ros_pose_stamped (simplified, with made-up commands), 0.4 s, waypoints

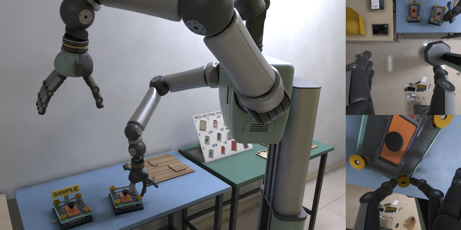R 468 -167 842, 0 -1 -100, -61 -79 1, 25, tips 0 -22 145, 23 102 129, 0 21 147, -23 102 129. L 591 258 1387, 20 -17 -97, -87 -49 -9, 126, tips 0 76 145, 23 -74 147, 0 -74 147, -23 -74 147. Base. Camera 337 1012 1588, -2 -96 -29, -100 1 1
right_pose: {position: {x: 0.4683, y: -0.1671, z: 0.8422}, orientation: {x: 0.947, y: -0.321, z: 0.000, w: 0.005}}
right_gripper: {position: 0.0250}
right_thumb: {thumb_x: 0.0000, thumb_y: -0.0220, thumb_z: 0.1448}
right_index: {index_x: 0.0230, index_y: 0.1024, index_z: 0.1294}
right_middle: {middle_x: 0.0000, middle_y: 0.0207, middle_z: 0.1466}
right_ring: {ring_x: -0.0230, ring_y: 0.1019, ring_z: 0.1294}
left_pose: {position: {x: 0.5913, y: 0.2584, z: 1.3868}, orientation: {x: 0.852, y: -0.506, z: 0.128, w: 0.022}}
left_gripper: {position: 0.1261}
left_thumb: {thumb_x: 0.0000, thumb_y: 0.0757, thumb_z: 0.1449}
left_index: {index_x: 0.0230, index_y: -0.0741, index_z: 0.1465}
left_middle: {middle_x: 0.0000, middle_y: -0.0741, middle_z: 0.1465}
left_ring: {ring_x: -0.0230, ring_y: -0.0741, ring_z: 0.1465}
base: {forward: 0.0000, left: 0.0000, turn_left: 0.000}

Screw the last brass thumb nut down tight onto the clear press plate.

right_pose: {position: {x: 0.4683, y: -0.1667, z: 0.8425}, orientation: {x: 0.927, y: -0.374, z: -0.001, w: 0.006}}
right_gripper: {position: 0.0069}
right_thumb: {thumb_x: 0.0000, thumb_y: -0.0148, thumb_z: 0.1424}
right_index: {index_x: 0.0230, index_y: 0.0970, index_z: 0.1338}
right_middle: {middle_x: 0.0000, middle_y: 0.0087, middle_z: 0.1423}
right_ring: {ring_x: -0.0230, ring_y: 0.0971, ring_z: 0.1337}
left_pose: {position: {x: 0.5914, y: 0.2590, z: 1.3867}, orientation: {x: 0.853, y: -0.506, z: 0.127, w: 0.022}}
